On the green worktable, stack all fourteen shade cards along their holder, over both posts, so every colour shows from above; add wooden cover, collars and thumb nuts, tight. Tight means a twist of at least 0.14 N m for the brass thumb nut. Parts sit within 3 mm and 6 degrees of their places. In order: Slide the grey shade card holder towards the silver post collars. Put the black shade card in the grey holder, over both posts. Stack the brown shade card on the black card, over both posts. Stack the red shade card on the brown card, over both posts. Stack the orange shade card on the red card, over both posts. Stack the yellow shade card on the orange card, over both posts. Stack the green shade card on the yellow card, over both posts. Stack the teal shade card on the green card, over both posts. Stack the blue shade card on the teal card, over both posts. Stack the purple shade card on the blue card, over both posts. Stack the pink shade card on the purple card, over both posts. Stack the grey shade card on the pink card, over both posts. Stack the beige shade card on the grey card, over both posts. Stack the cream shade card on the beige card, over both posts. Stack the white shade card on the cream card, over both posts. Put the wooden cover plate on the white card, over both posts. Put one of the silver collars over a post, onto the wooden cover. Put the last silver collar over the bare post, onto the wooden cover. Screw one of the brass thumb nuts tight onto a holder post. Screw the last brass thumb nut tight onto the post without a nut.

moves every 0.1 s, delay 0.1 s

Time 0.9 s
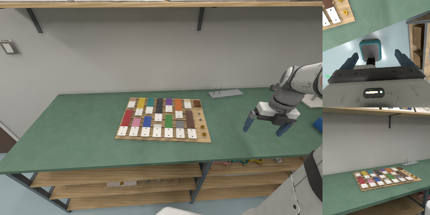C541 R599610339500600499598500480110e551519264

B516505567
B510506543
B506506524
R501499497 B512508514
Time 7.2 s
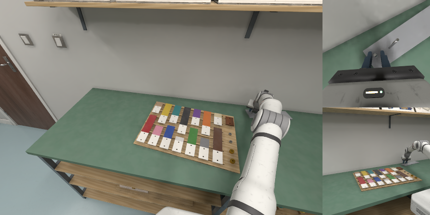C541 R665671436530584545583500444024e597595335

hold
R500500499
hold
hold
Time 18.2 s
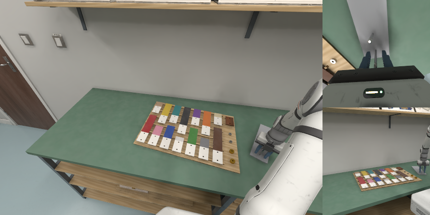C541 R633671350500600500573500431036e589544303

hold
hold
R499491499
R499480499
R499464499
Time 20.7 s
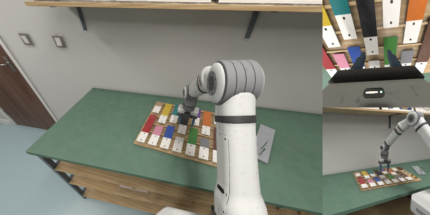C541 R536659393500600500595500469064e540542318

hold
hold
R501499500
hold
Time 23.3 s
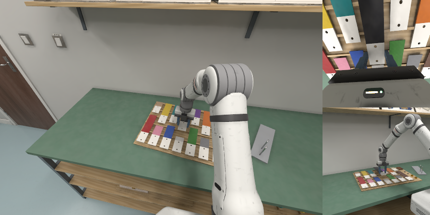C541 R534661396500600500595500468049e539546323

R536461489500506500500
R550478484500507500500
R556493482500507500500
R559501482500507500500
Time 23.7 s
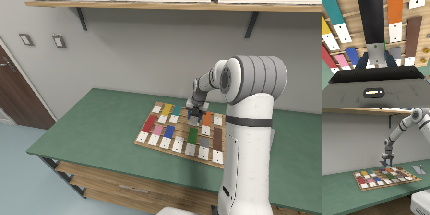C541 R550648391499600500591501459049e545537313

R560501482499507499500
R560500481499507499500
R560501481500507499500
R560501482500507499500
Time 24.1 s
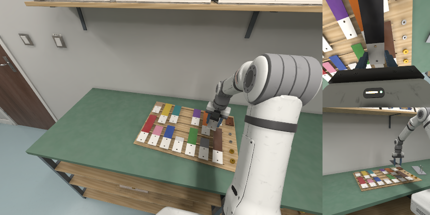C541 R576648383499600500587500450049e556535309

R560500482500506499500
R560500482500506499500
R560501482500506500500
R556502483500505500500
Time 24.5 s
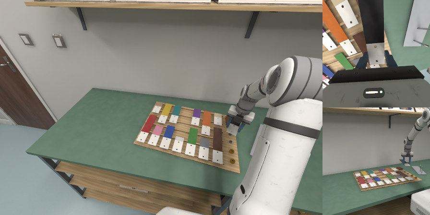C541 R602648375500600500582500442049e567536306

R549503485500504499500
R535503489500503499500
R523503493
R511502497
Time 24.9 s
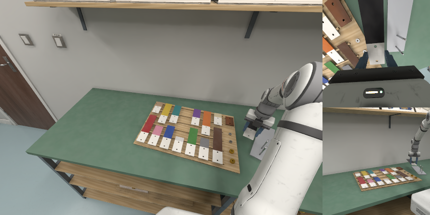C541 R620650369499600500578501438049e576538304

hold
hold
hold
R500500500
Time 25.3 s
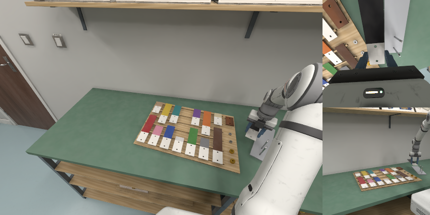C541 R622650369500600500578500438049e578539304

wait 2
R504500497
R510500493
R518500486500501500500
R524500482
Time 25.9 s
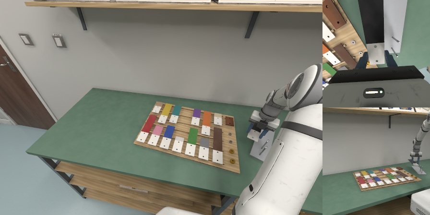C541 R625650367500600500578500438049e579539304

R527502480
R526503480
R520503484
R513503490
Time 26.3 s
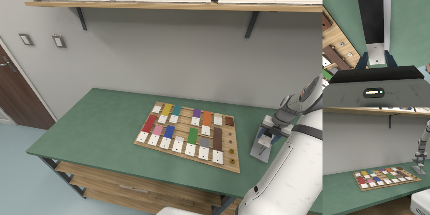C541 R636651359499600500578501437049e584540301

R506502496500500499500
hold
hold
hold
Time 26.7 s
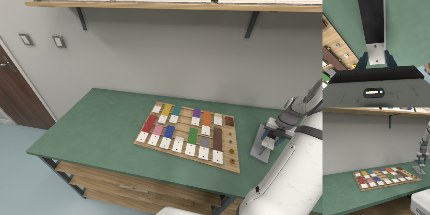C541 R639652357500600500578500437049e586540300

R499501499
R499502499
R500503500
R500504500
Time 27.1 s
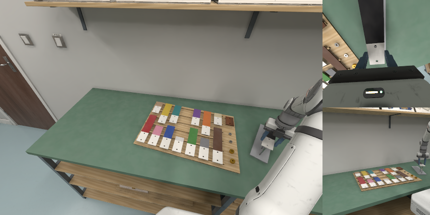C541 R638653357500600500578500437049e586540300

R500505500
R500505500
R500505500
R500505500
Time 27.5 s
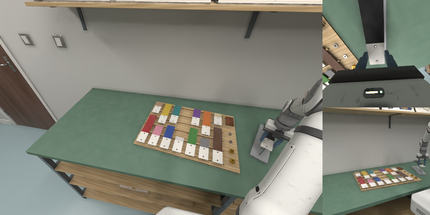C541 R638655357500600500578500437049e586541301

R500504499
R500504499
R500504500
R500504500
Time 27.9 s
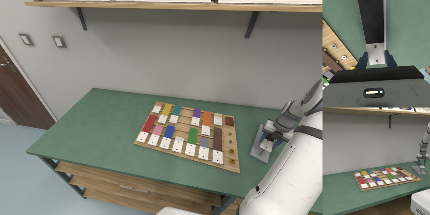C541 R638657357500600500578500437049e587542301

R500503500
R500501500
hold
hold
R500507500
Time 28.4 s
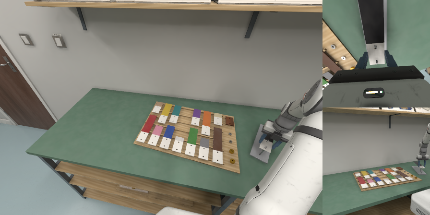C541 R638658357500600500578500437049e587542302

R500515500
R500525500
R500531500
R500528500
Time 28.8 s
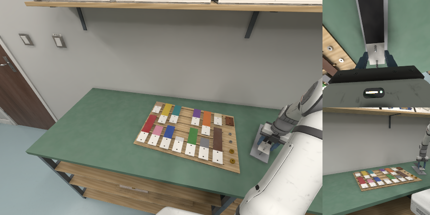C541 R638664357500600500578500437049e589545304

R500519500
R500509500
hold
R500500500
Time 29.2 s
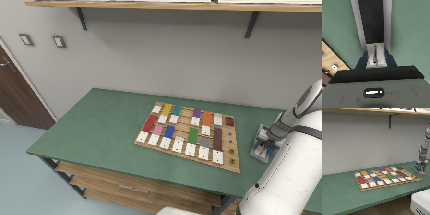C541 R638673357500600500578500437049e592549307

hold
R500500500500500500514
R500500500500500500513
hold
hold
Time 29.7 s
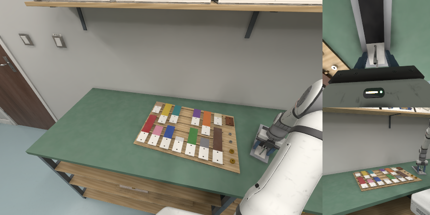C541 R638673357500600500578500437059e592549307

hold
hold
R500494499
R500486499
R500474500
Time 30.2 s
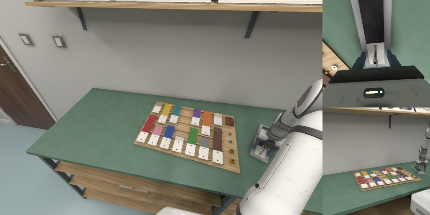C541 R638672357500600500578500437062e592548307

R500465500
R499461500
R500463500
R500472500
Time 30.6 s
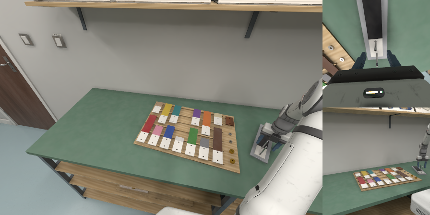C541 R638659357500600500578500437062e588542302

R500482500
R500491500
hold
hold
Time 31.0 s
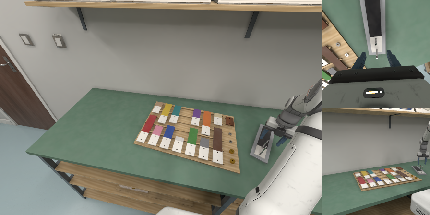C541 R638650357500600500578500437062e585539299

hold
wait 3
R492501499500500500503
R483501497500499500500
R469502495500496500500
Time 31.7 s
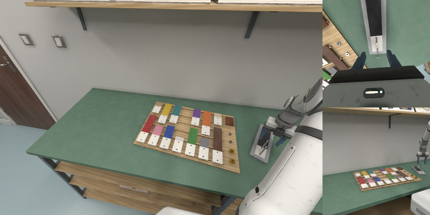C541 R636651356500600500578500437065e584539299

R457504494500494500500
R448505493500492500500
R443505492500490500500
R441505492500489501500
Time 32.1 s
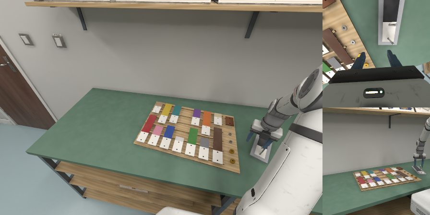C541 R617652354501600500584500445065e576534296

R441506492500489501500
R443511492500489501500
R445517492500490500500
R450521494500491500500
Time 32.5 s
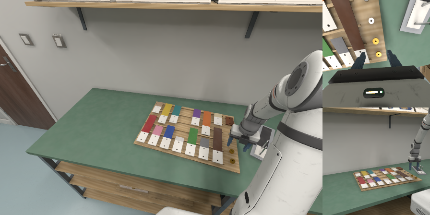C541 R592656351500600500592500460065e564529293

R458523495500492501500
R471519496500495501500
R482513497
R491506499500499501500
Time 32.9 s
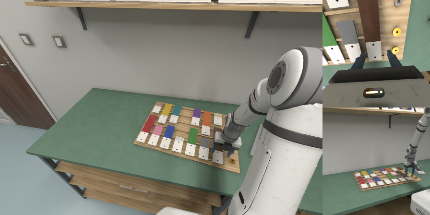C541 R576665348500600500595500469065e558529297

R497502500
hold
hold
hold
hold
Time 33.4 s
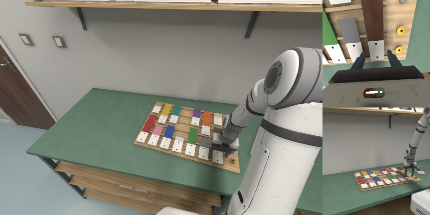C541 R575666348500600500595500469065e558530298

hold
R501505499
R501511499500500499493
R500513499
R500512499
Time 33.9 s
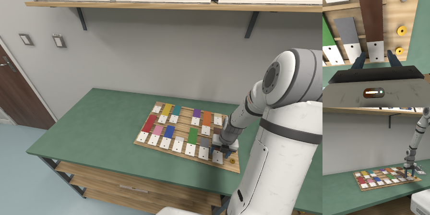C541 R575669348500600500595500469061e558531300

R500507499
R500503500
hold
R500499500500500500480
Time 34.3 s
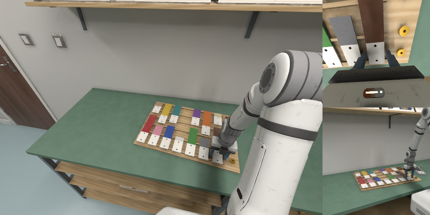C541 R575672348500600500595500469058e559532302

hold
hold
R500500500
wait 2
R500492500
